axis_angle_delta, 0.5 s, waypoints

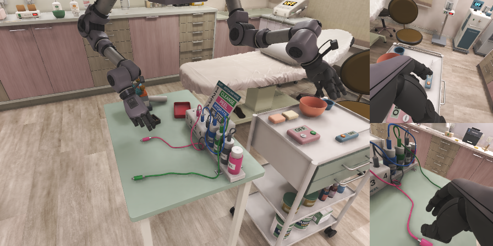R 245 -326 92, 9 30 -95, 98 -17 4, 26, tips 15 27 124, 22 67 126, 5 67 125, -11 40 66, -27 37 59. L 695 177 262, 70 -7 -71, 15 -96 25, 96, tips 15 12 123, 26 -105 124, 5 -106 125, -16 -106 122, -40 -102 103. Base. Camera 947 -662 623, -67 49 -57, 59 81 0

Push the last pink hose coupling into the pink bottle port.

right position: -3.3 -1.2 -3.6; rotation: -0.97 0.25 0.06 19.3; gripper: 2.5; thumb: 0.0 0.0 0.0; index: 0.0 0.0 0.0; middle: 0.0 0.0 0.0; ring: 0.0 0.0 0.0; little: 0.0 0.1 0.0
left position: 0.0 0.0 0.1; rotation: 0.17 0.97 -0.18 0.6
base: 0.0 0.0 0.0
